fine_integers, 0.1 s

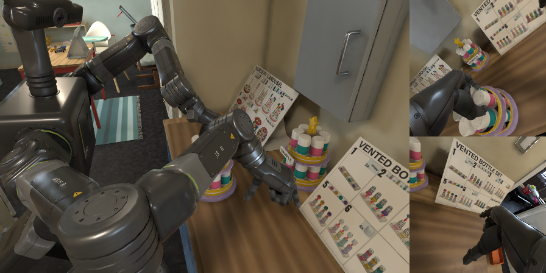R 534 -308 214, 0 0 -100, 91 -42 0, 72, tips 15 -12 123, 15 106 124, 6 43 74, -10 40 66, -22 39 59. L 466 -46 213, 0 4 -100, -100 0 0, 29, tips 15 -16 124, 15 -75 126, 6 -45 63, -10 -42 56, -22 -42 50. Base. Camera 277 -700 675, 20 82 -53, 97 -24 -2
53433,-30774,21427,-26503,-16862,-4,7186,1502,-1228,12295,1509,10588,12361,631,4327,7413,-1008,4045,6621,-2155,3893,5950,46641,-4619,21256,-22014,21996,421,2895,1489,-1582,12436,1475,-7494,12575,622,-4460,6269,-1017,-4181,5596,-2193,-4173,5042,0,0,0

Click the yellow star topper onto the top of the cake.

53422,-30775,21435,-26503,-16860,-6,7190,1498,-1194,12347,1513,10611,12369,632,4316,7380,-1011,4052,6636,-2135,3911,5914,47116,-3608,23599,-21399,22647,430,2809,1489,-1741,12436,1475,-7596,12573,622,-4363,6865,-1018,-4084,6193,-2145,-4014,5500,3,-7,-1
